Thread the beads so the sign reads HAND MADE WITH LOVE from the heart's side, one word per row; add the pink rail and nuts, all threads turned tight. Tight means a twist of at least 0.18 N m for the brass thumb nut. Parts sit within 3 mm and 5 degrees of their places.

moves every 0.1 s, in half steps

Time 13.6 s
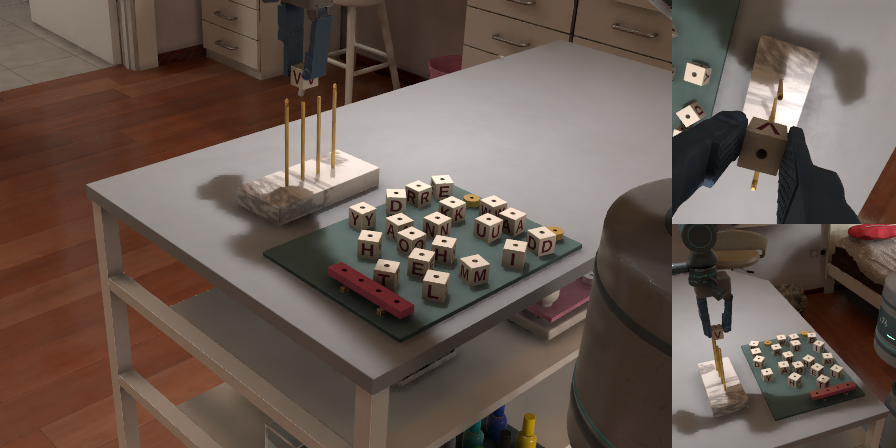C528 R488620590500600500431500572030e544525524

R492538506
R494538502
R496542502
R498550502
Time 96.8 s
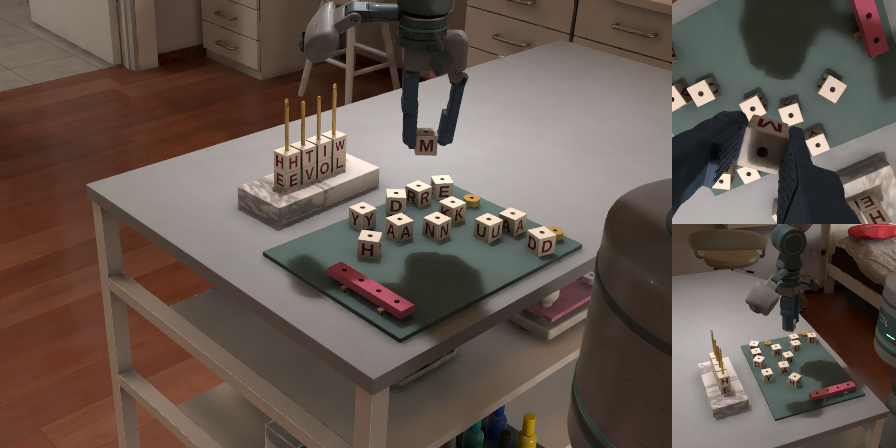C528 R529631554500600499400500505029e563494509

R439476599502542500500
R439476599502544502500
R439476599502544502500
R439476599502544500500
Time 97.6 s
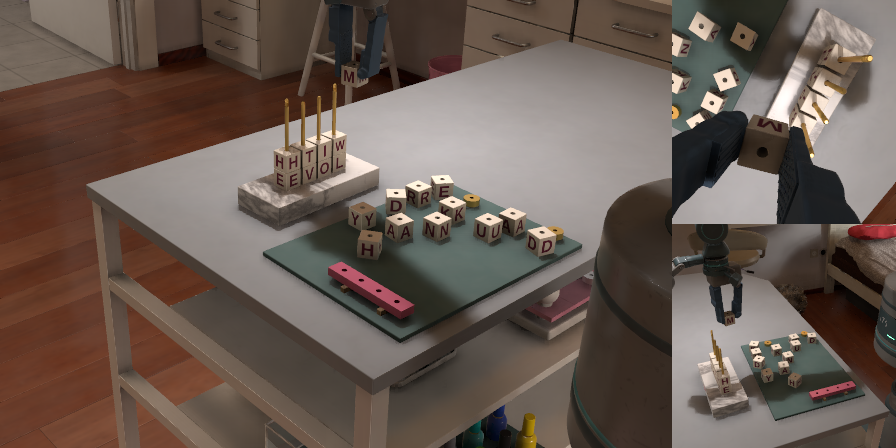C528 R505620594501600499421501562029e553517526

R463502560502524502500
R474510540502516500500
R484510520
R492506506502502500500
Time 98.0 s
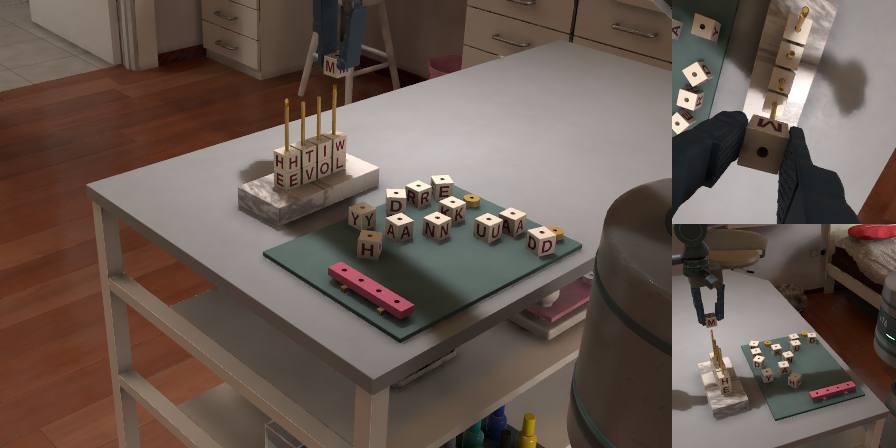C528 R500620603500600499430501572029e550528531

hold
hold
hold
hold
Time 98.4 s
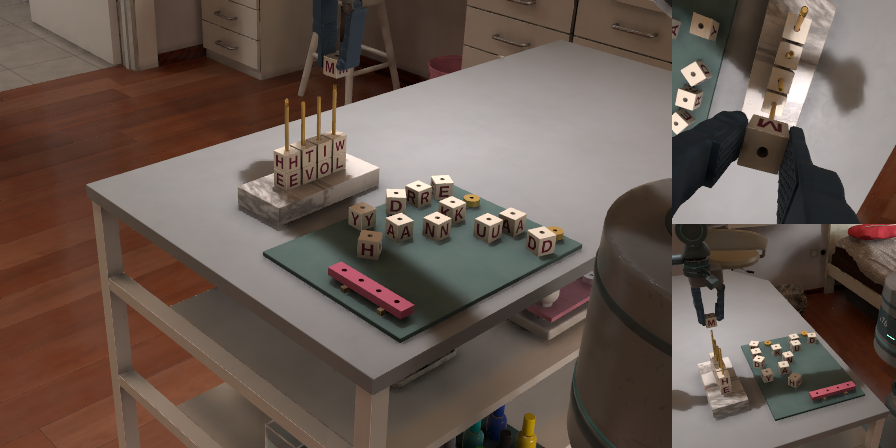C528 R500620602500600500430500572029e550527531

R494506504
hold
hold
hold
R494514498
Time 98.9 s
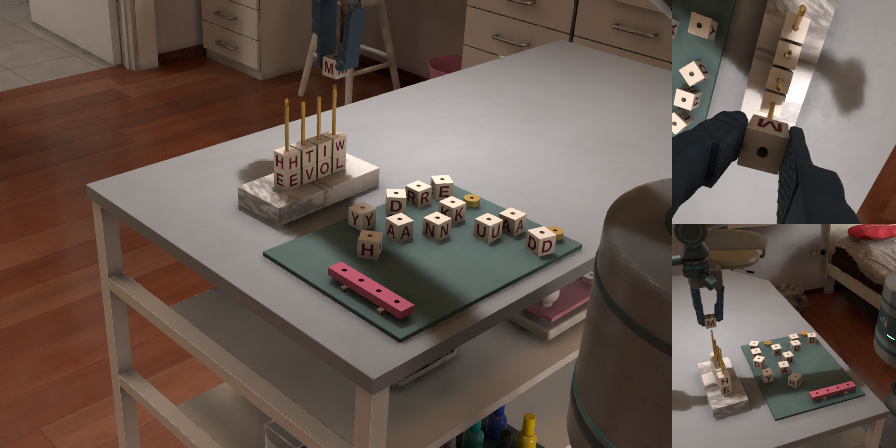C528 R500621603500600500430500572029e550527531

R494528496
R494538498
R496544502
R498562502
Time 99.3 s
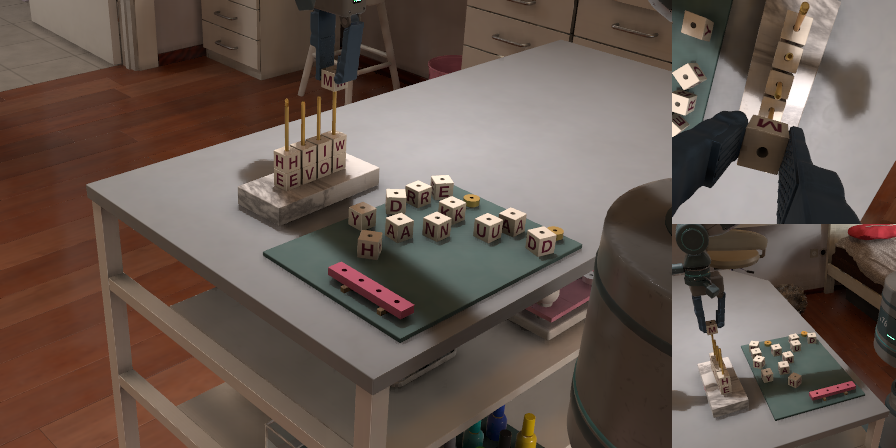C528 R500627602500600500430500572029e549530532

R498578502
R498578500
R498566500
R498548500
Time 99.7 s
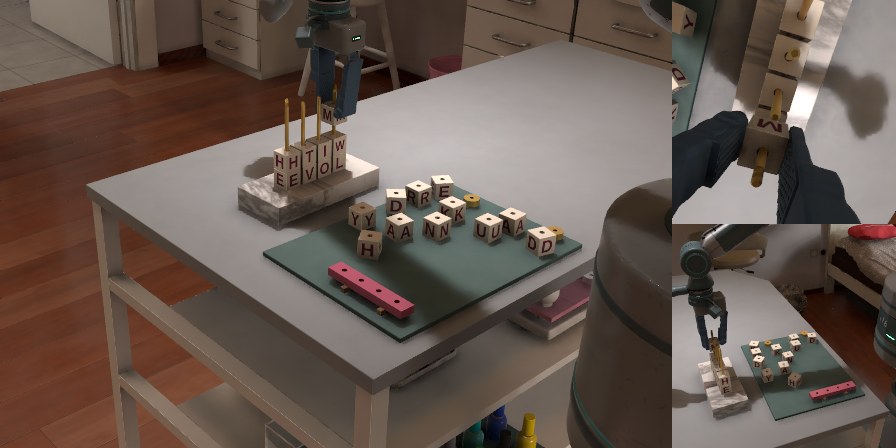C528 R500641602500600500430500572029e548537534

R498534500
R496520500
hold
hold
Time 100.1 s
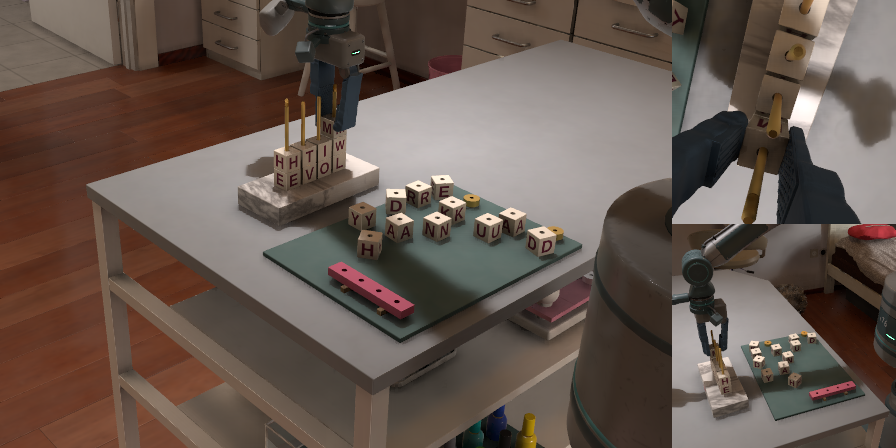C528 R500645602500600500430500572029e547539535

R496504502500500500510
R496504502500500500507
hold
hold
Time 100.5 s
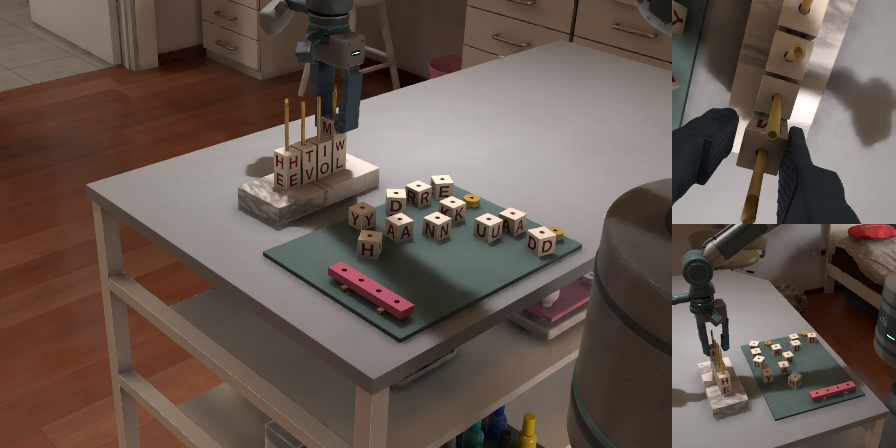C528 R500645602500600500430500572036e547540535

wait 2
R496494504
R494480504
R494452504
R494430502
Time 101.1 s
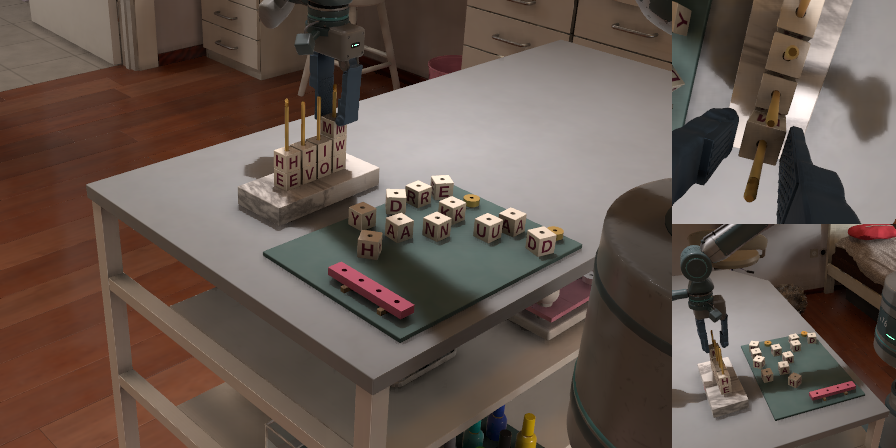C528 R499641602500600500430500572036e548537534

R496420502
R498428502
R502446500
R510464494
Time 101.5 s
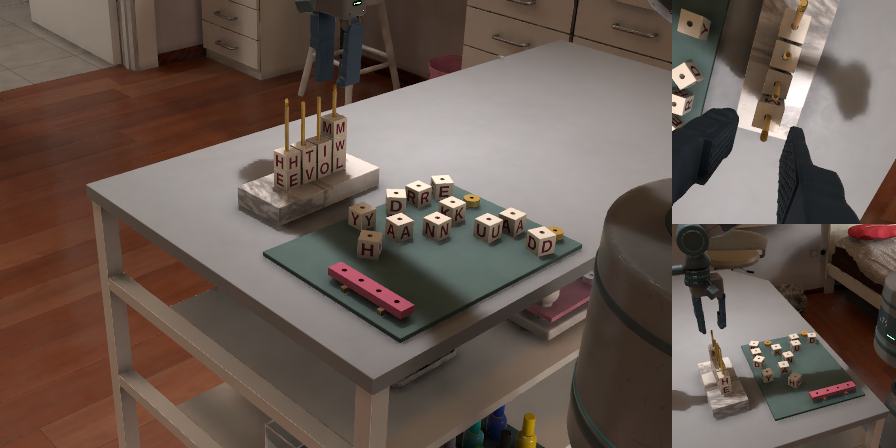C528 R500625602500600500430499572036e550529531

R528480482
R546492470
R568506459
R581520449
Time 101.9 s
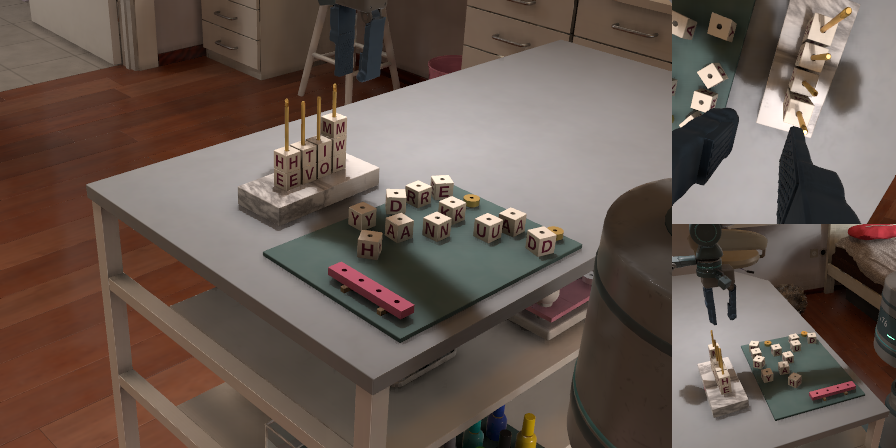C528 R509623597499600500430499572036e555517528

R589530445498498498500
R589534445
R589536445
R589536445
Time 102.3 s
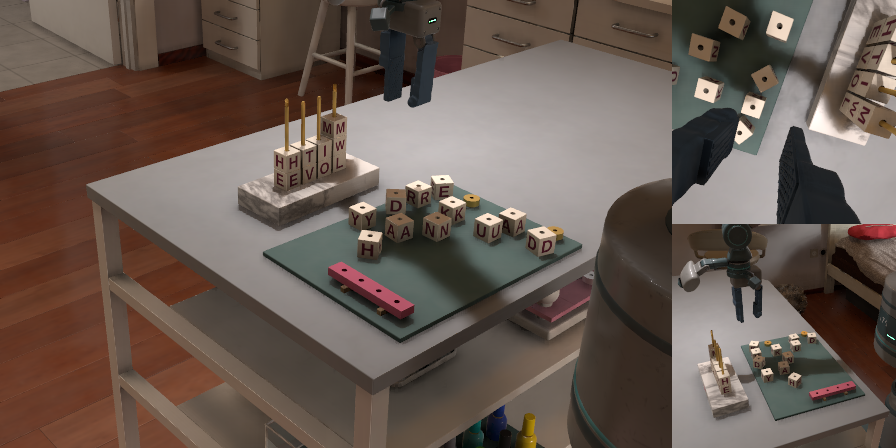C528 R528629586499600500430499571036e564506524

R589538445
R589542447500498498500
R587546447
R583550447
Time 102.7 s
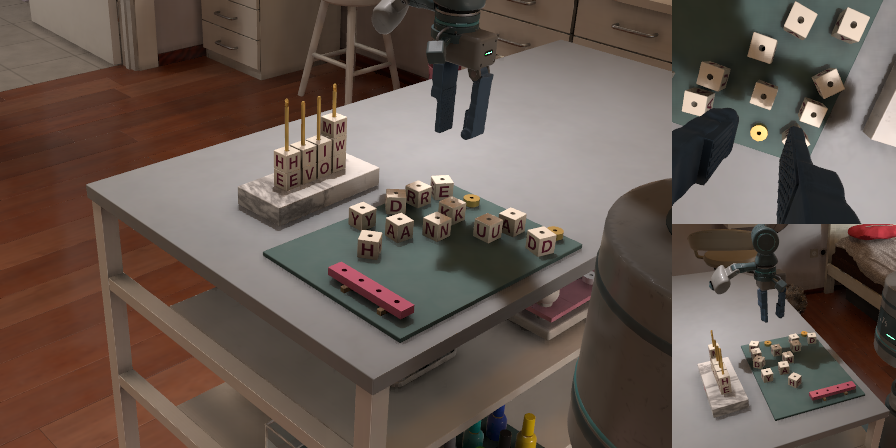C528 R547637575499600501429499570036e571500522

R581558451
R574564455
R560568463
R542566472
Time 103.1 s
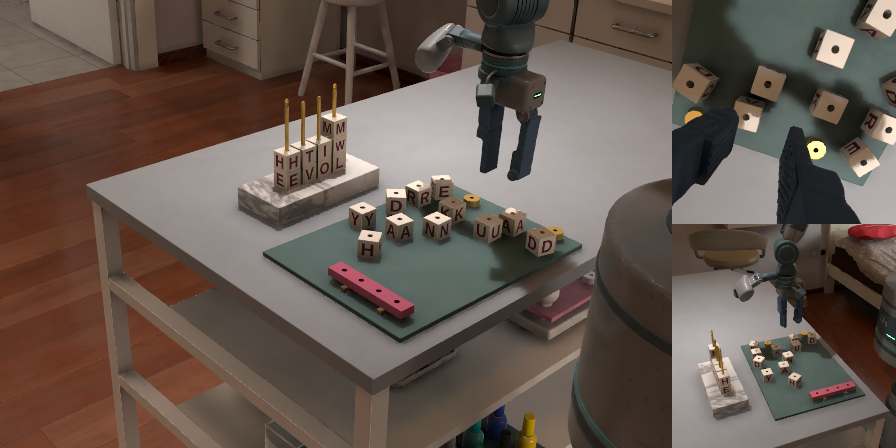C528 R562649565499600500429499570036e576501526

R522556484
R510542492
R500522498
R498508500
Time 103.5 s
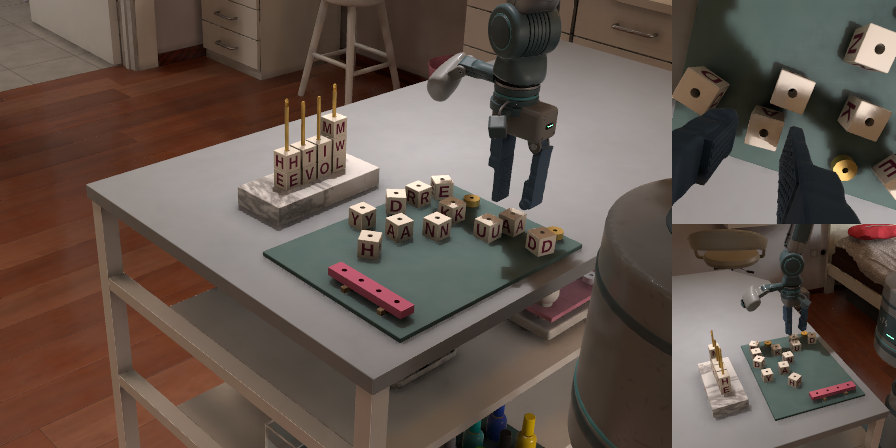C528 R566658563500600500429500570036e576506530

hold
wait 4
R498502498
hold
hold
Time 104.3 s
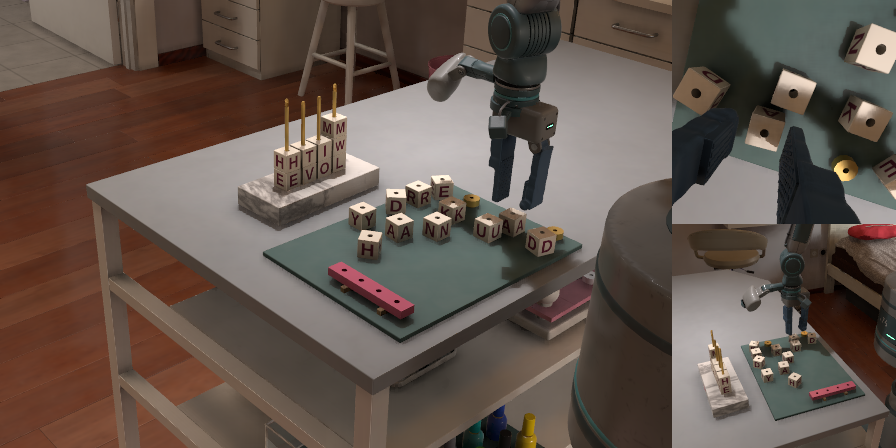C528 R566657563500600500429500570036e576506530

hold
R496522502500498500500
R496542502
R496552500
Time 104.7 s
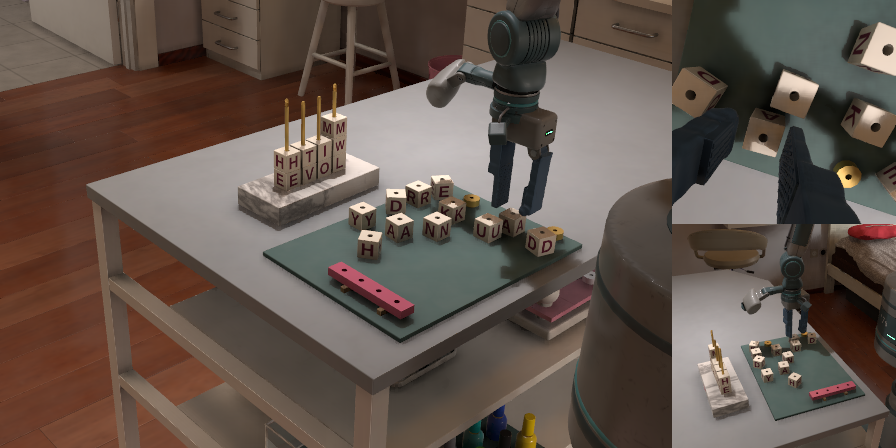C528 R566661563500600500428500570036e575509532

R496542500
R498524498
R500510496
hold
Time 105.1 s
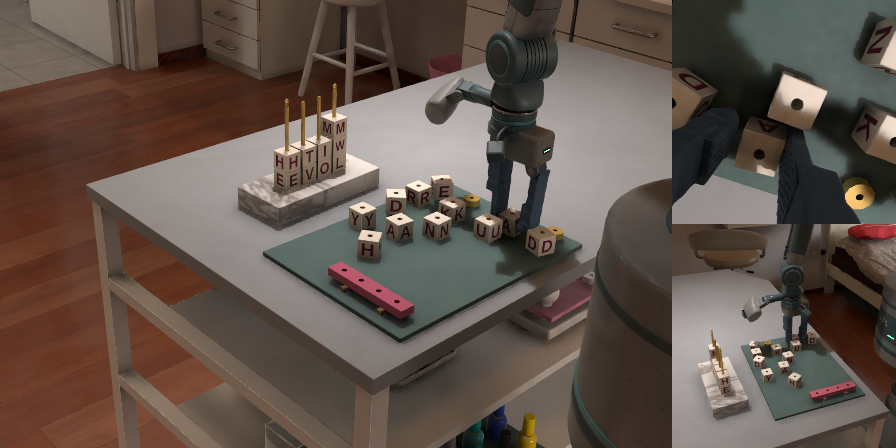C528 R566667563500600500428500570036e574513535

hold
hold
R498502500500500500489
hold
hold
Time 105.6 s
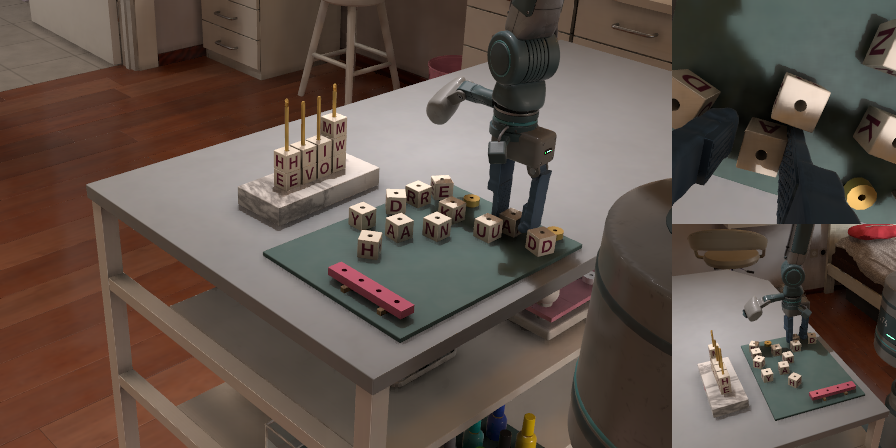C528 R567667562500600500428499570035e575513535

hold
hold
hold
R496504500500500498496
hold
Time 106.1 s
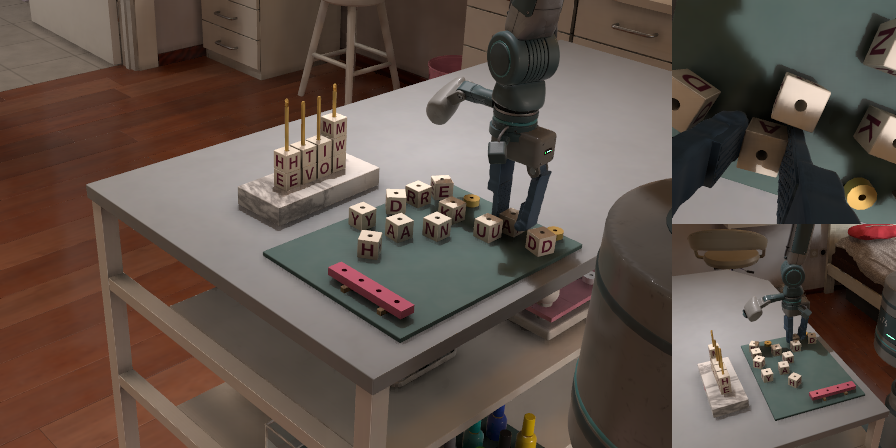C528 R567667562500600500428500570029e574513535

hold
hold
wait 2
R498476500
R494446502
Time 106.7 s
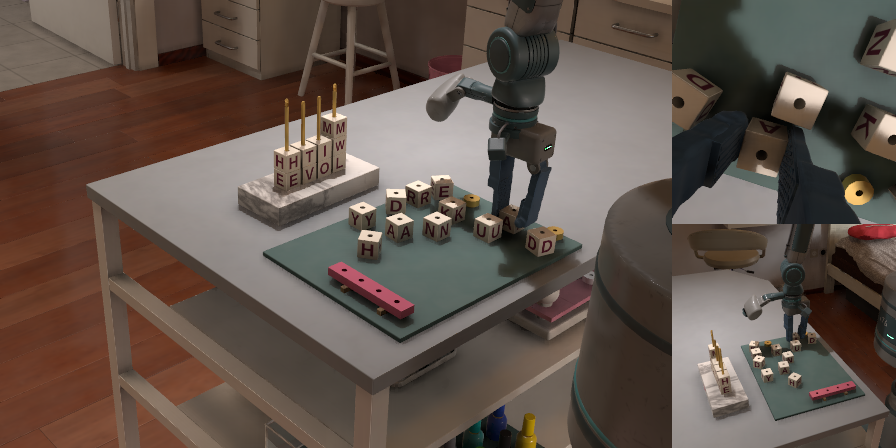C528 R567663563500600501428500570029e575512534

R486418506
R472410512498500500500
R452410521
R436418529
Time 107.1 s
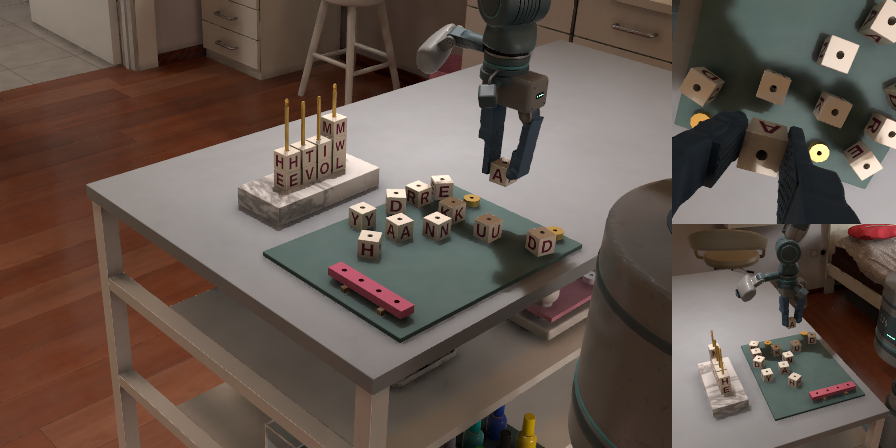C528 R560645565500600500428500570029e576500524

R420430537
R410440543
R401450547500502500500
R397460547
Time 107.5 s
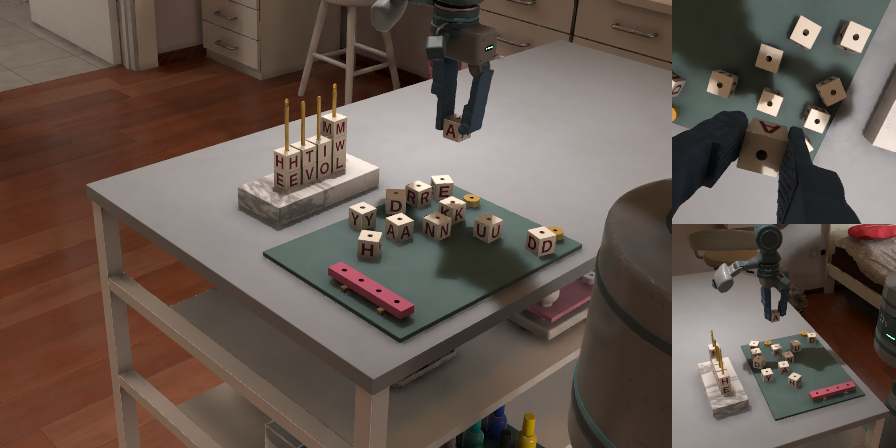C528 R542632574501600500429501570029e570498519

R395466549
R393470549
R393472549500502502500
R393474549
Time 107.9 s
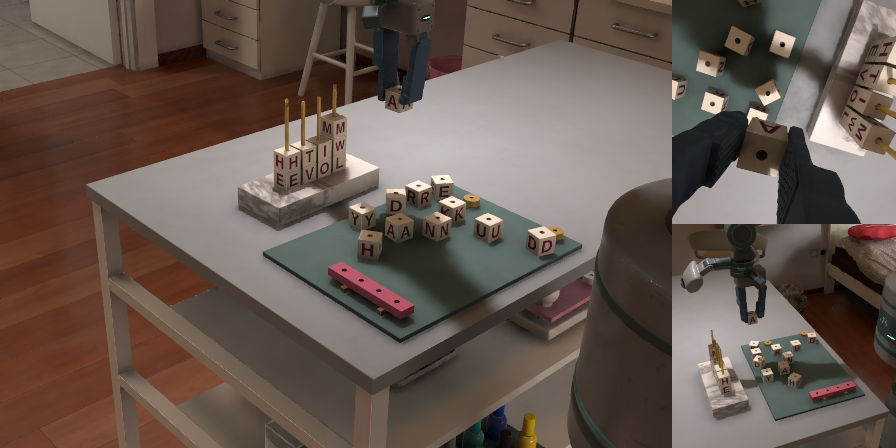C528 R521625583501600499430501571029e561505521

R393474551
R395476551
R402482545502502502500
R414488539
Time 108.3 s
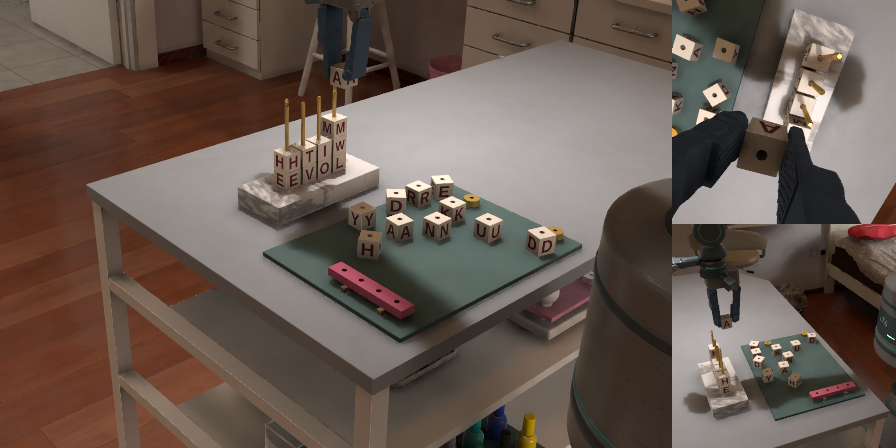C528 R500620592501600499430501572029e552517525

R436500529
R458508522
R478510512
hold
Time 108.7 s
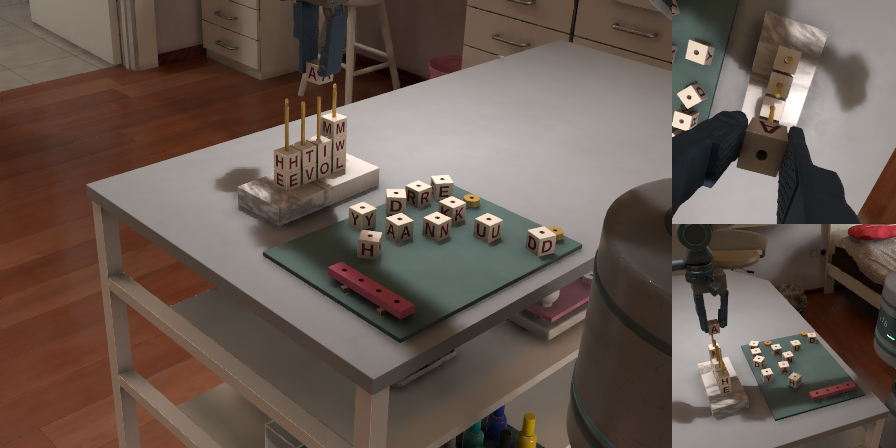C528 R493621596500600500430500572029e547526527

hold
hold
R498518502
R498530504
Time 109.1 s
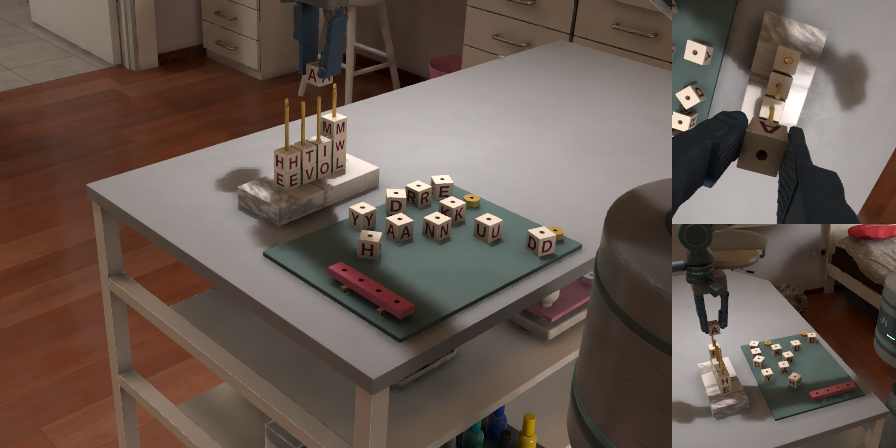C528 R493622596500600500430500572029e547526527

R496540504
R496540504
R496550500
R498562500
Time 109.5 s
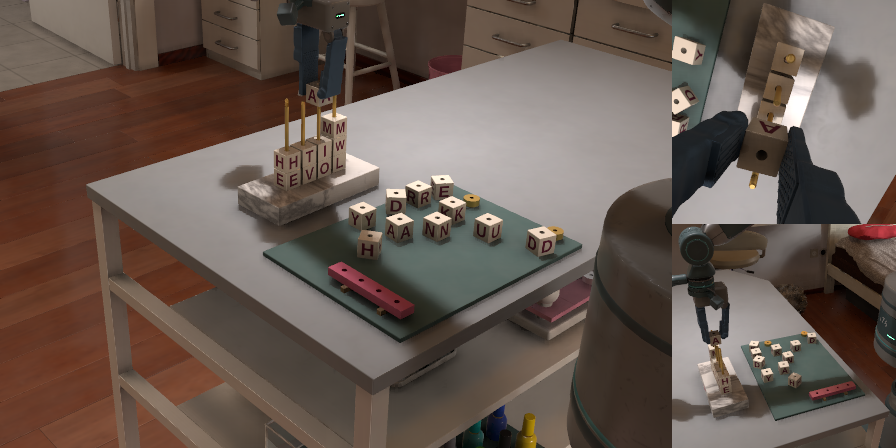C528 R493631596500600500430500572029e546530529

R496572502
R498574502
R496560500
R496542500
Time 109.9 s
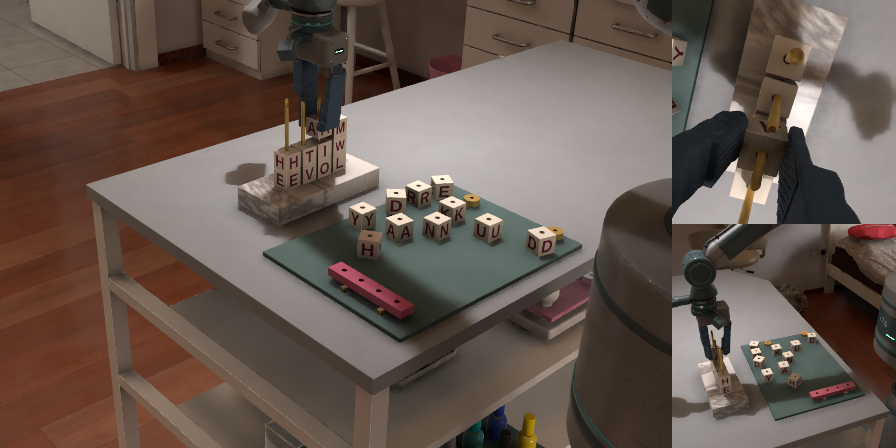C528 R493644596500600500430500572029e544537531

R496522500
hold
hold
R498506500500500498510
R498506500500500498507
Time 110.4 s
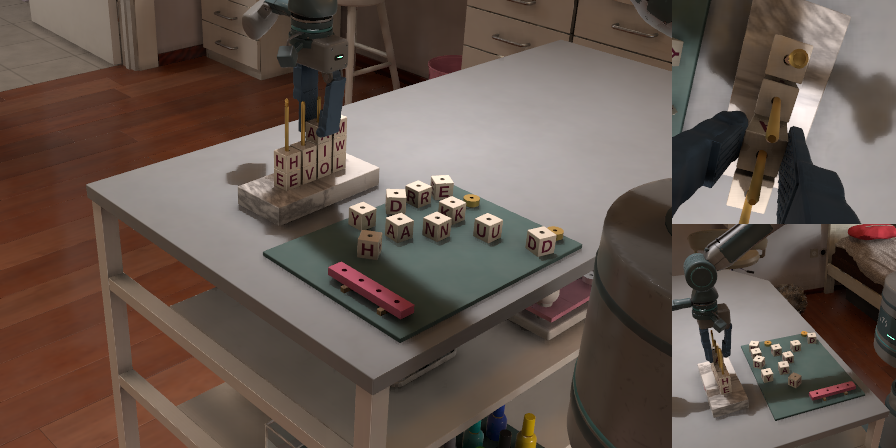C528 R493645596500600500430500572029e544538531

hold
hold
hold
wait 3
R496494502
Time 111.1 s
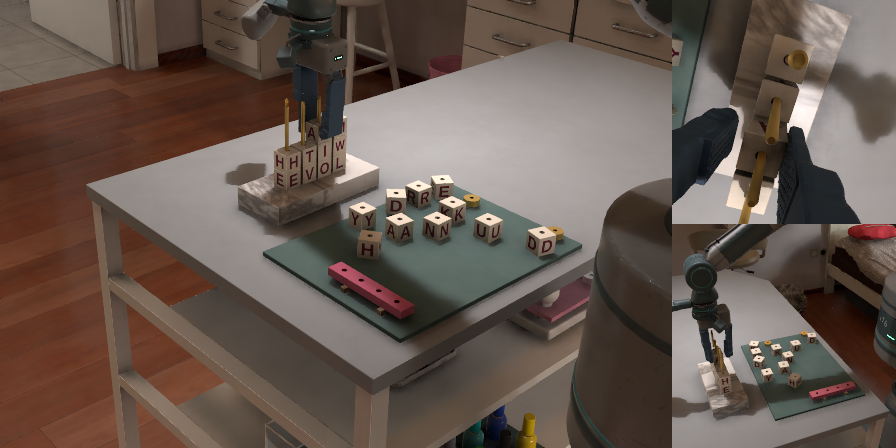C528 R493645596500600500430500572036e544538531

R494480504
R494448504
R496426504
R496418502
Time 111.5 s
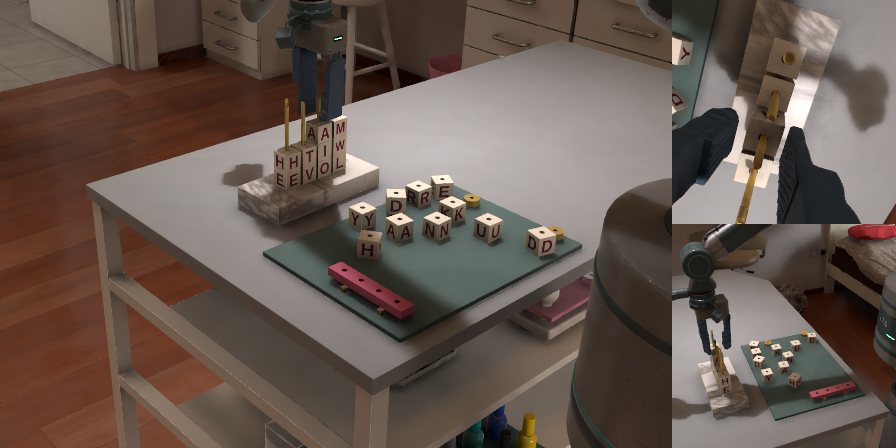C528 R493636596500600500430500572036e545533530

R498428500
R502446498
R512464494500502500500
R534480480500504500500
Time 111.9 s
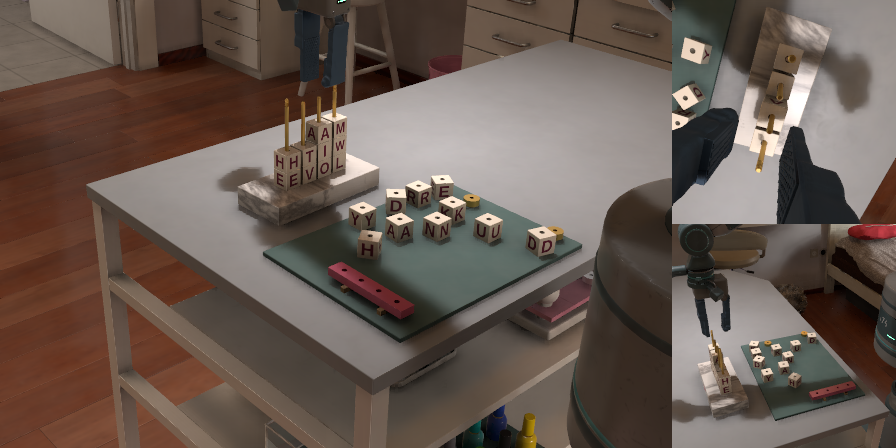C528 R494623595500600500431500572036e547526528

R554490469500506500500
R576504455498508500500
R589518449498510500500
R593526445498512498500
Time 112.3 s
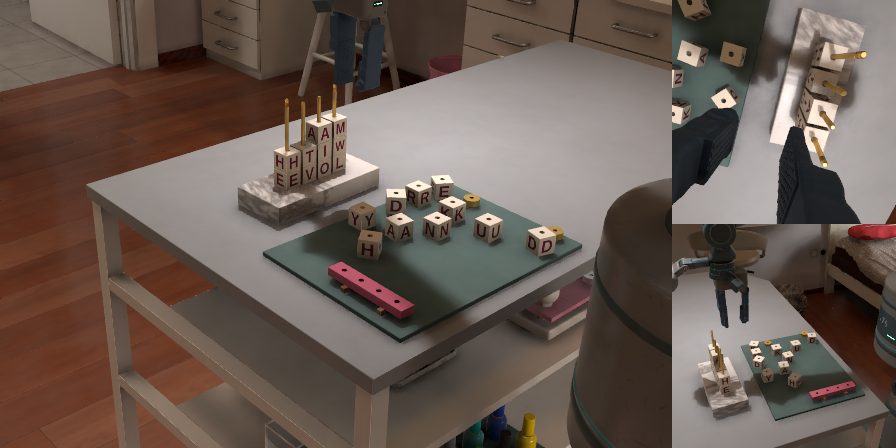C528 R509623587499600500435499576036e555511523

R593530445500512498500
R593532445498510498500
R595532445498510498500
R595532445498512498500
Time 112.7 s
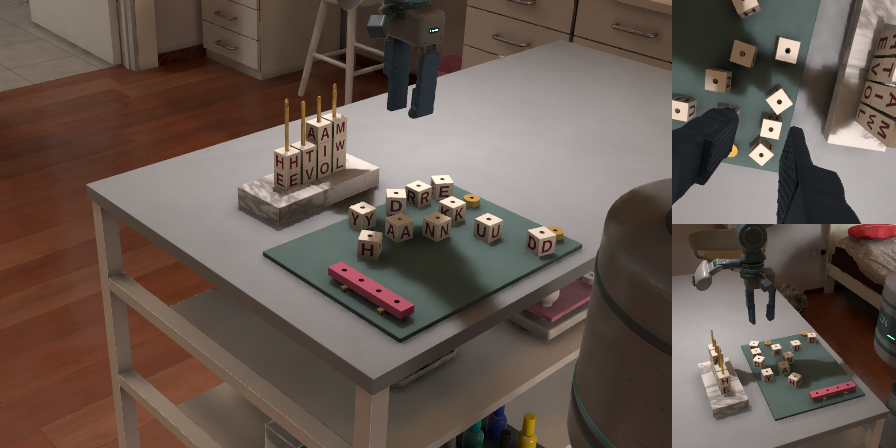C528 R529629576499600500441499581036e564501519

R593534445500512498500
R593536445498510498500
R593538445498510498500
R591542447498510498500
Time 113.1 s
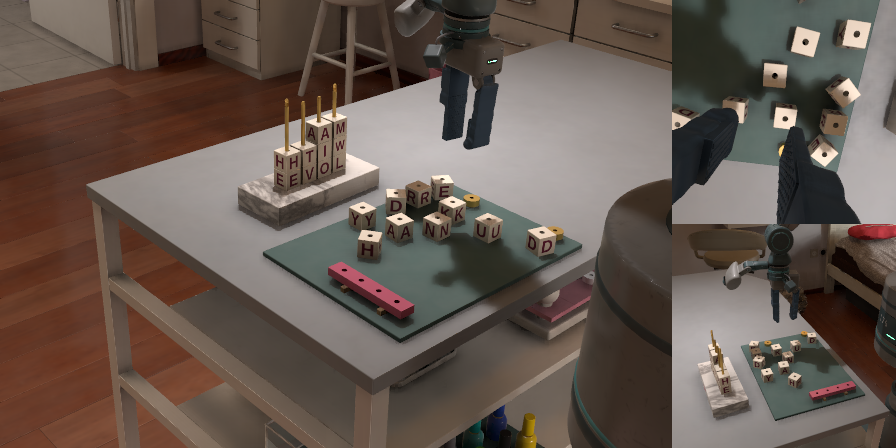C528 R549636565499600500447499585036e572495517

R589546447500510498500
R587552449500510498500
R581558453500510498500
R566564461498508498500
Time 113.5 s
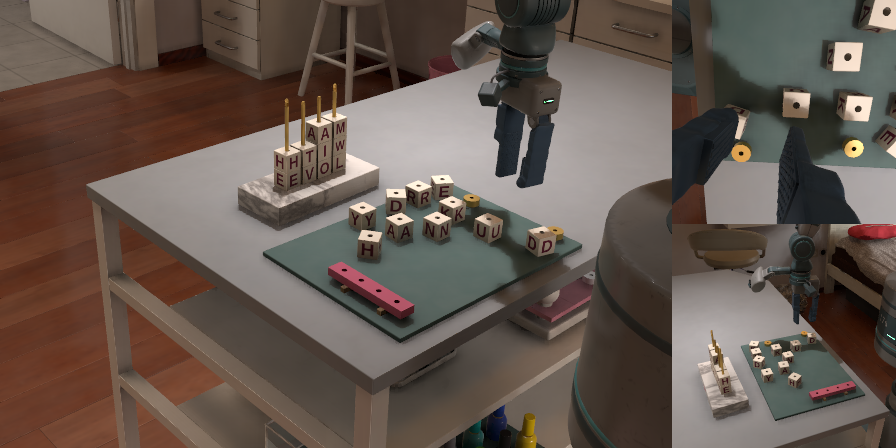C528 R567646554499600501454499589036e579495520

R550564469498506498500
R528554482
R512540492
R500524498
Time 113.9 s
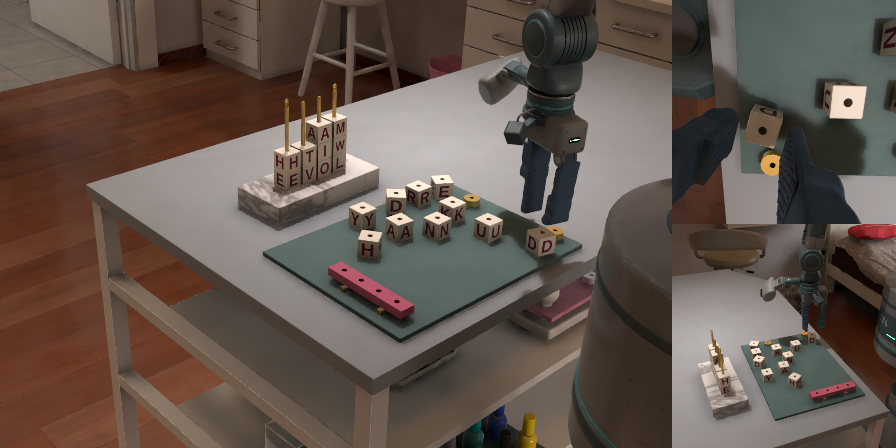C528 R575657550499600500456500590036e580501528

hold
hold
hold
R498522500
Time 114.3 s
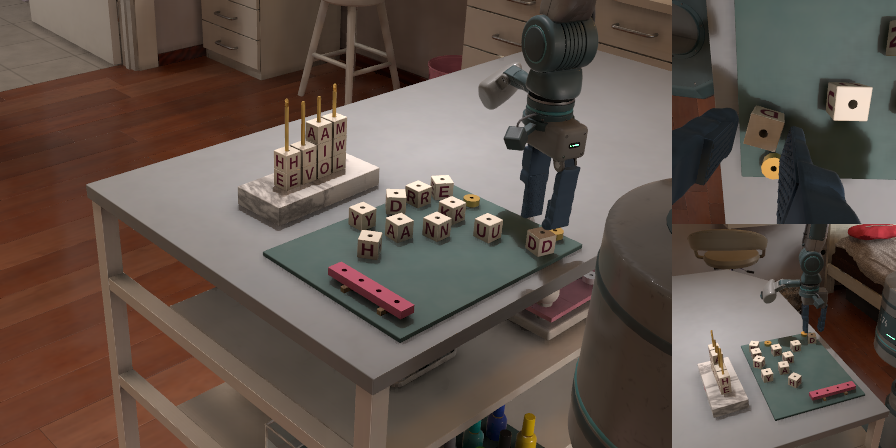C528 R575658550500600500456500590036e580502528

R498540502
R496548502
R496540500
R498524496
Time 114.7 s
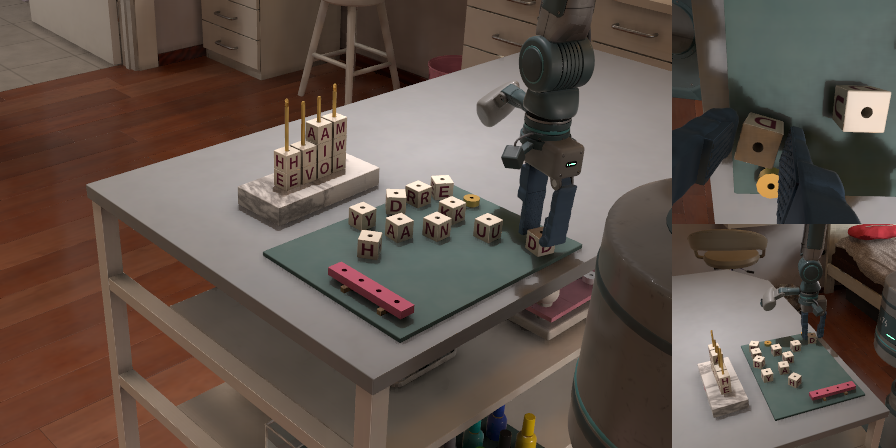C528 R575666550499600500456500590036e578509533

R500510496
R498502496
hold
R496502500
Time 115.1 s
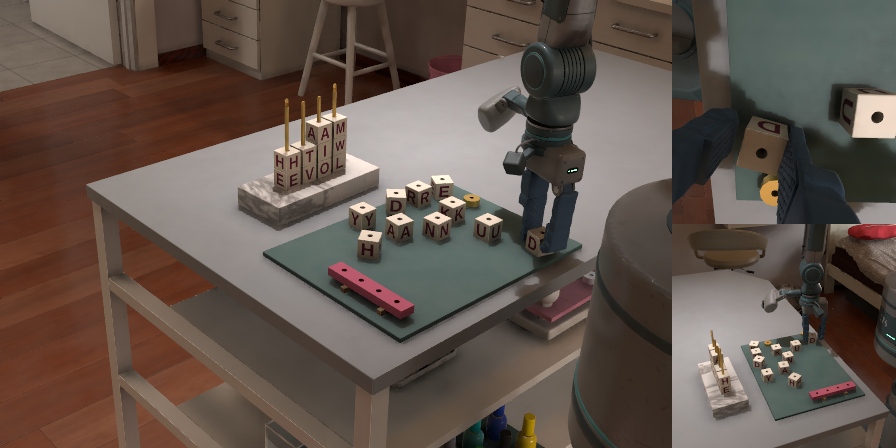C528 R575667549499600500456500590036e578510534

R496502502500502498489
hold
R496502500
hold
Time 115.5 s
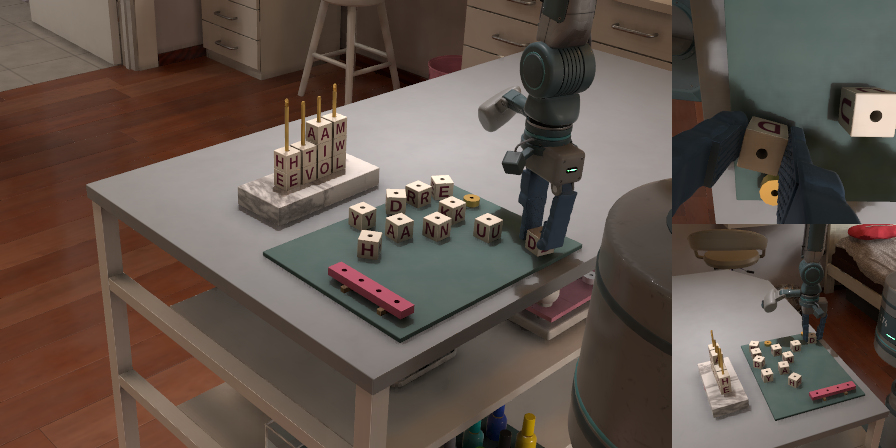C528 R575667549499600500457500590029e578510534

hold
hold
R498502500500500498495
hold
hold
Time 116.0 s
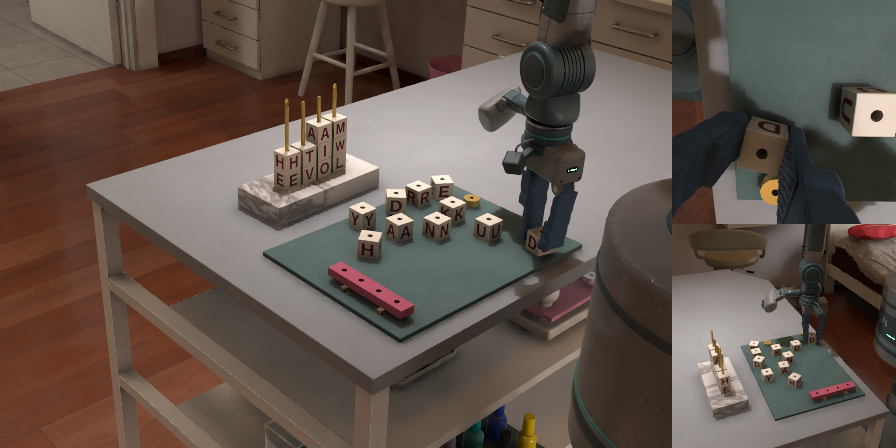C528 R576666549500600500457500590029e578510534

hold
R496478500
R494452500
R486428504500498498500
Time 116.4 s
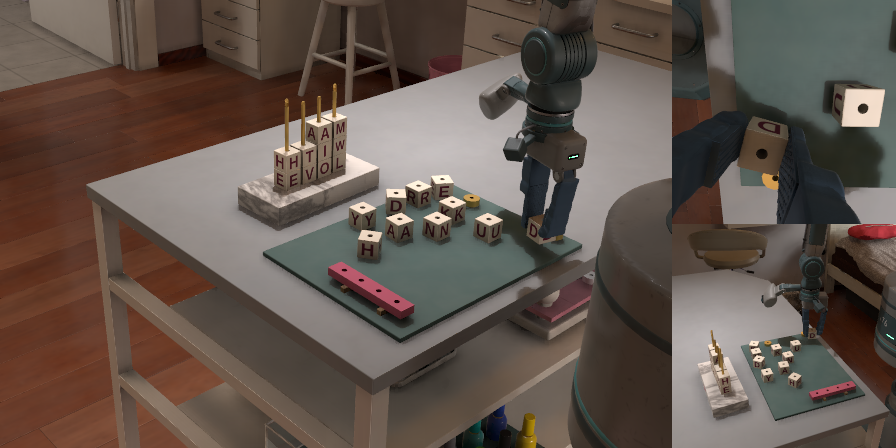C528 R575660549500600500457500590029e579505531

R476420510
R458420520500496500500
R440424527500494500500
R424434535500492500500
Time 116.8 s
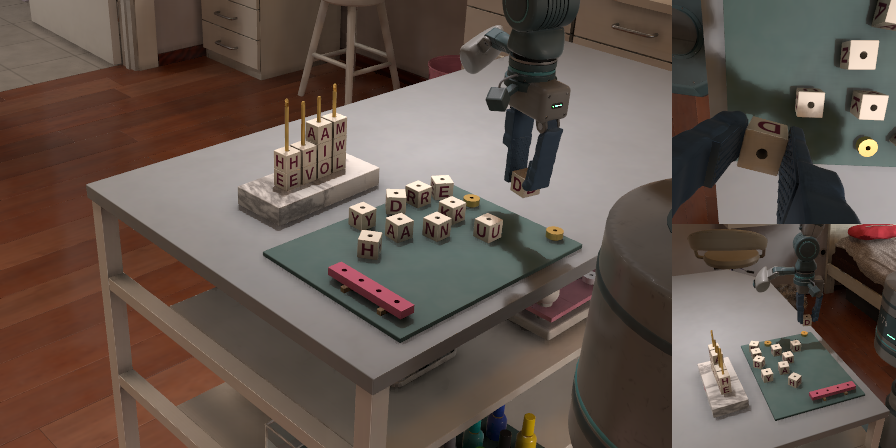C528 R566643553500600500454500589029e579494519

R416442539498490500500
R410452543498490500500
R405460547500490500500
R401466547500490500500
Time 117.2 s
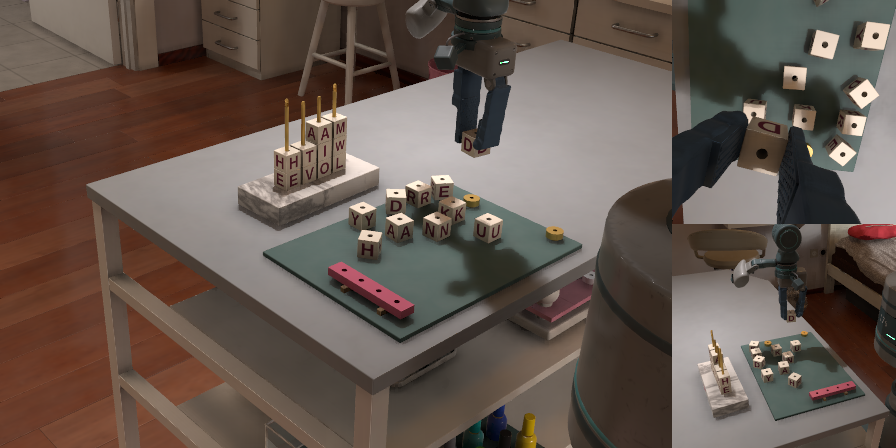C528 R548633562501600500448501585029e573493514

R401472547500490502500
R399474547500490502500
R399478547502490502500
R397478547502490502500
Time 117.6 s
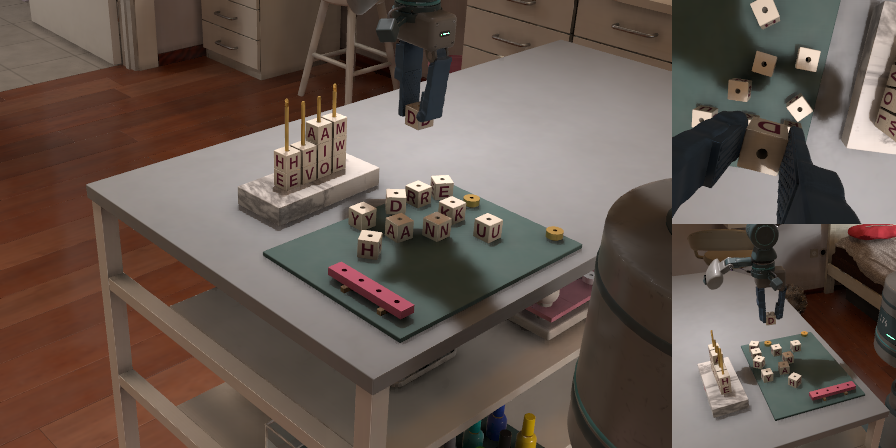C528 R528627571501600500442501581029e565498516

R399480547500490502500
R399478549500490500500
R399480549502490500500
R397480549502490502500
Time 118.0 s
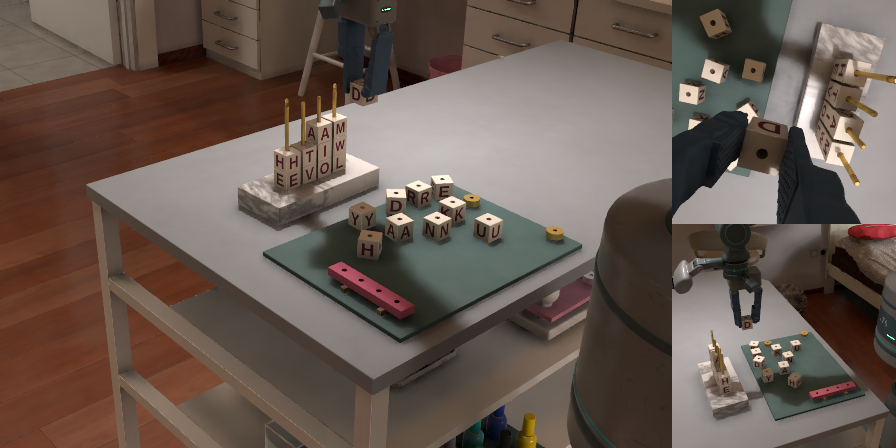C528 R508622581501600500436501577029e555507519

R399482547502490502500
R410488543500490502500
R422496537500492502500
R444504529502494502500
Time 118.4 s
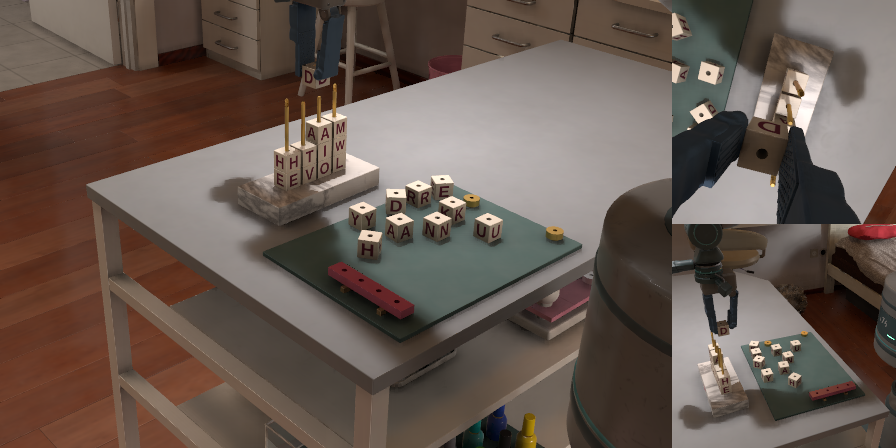C528 R491619589500600499431501572029e547520523

R462510520
R480510510
R490506504500500500500
R496504502
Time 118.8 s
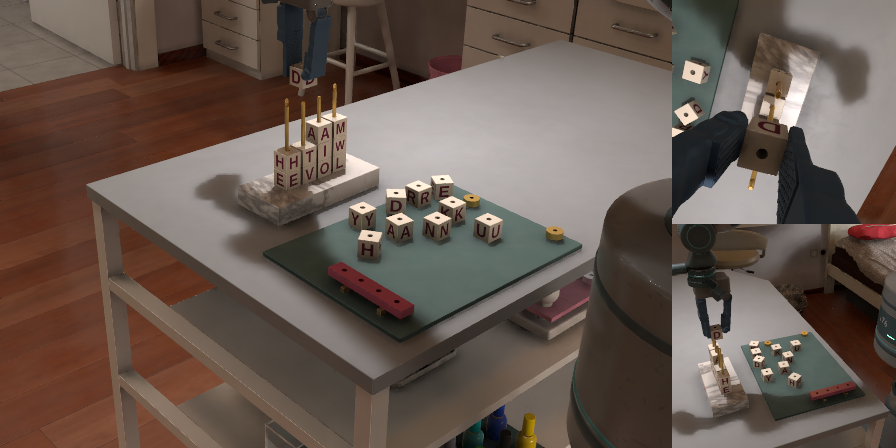C528 R487620590500600500430500572029e544525524

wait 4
R496504502
hold
hold
R496516502
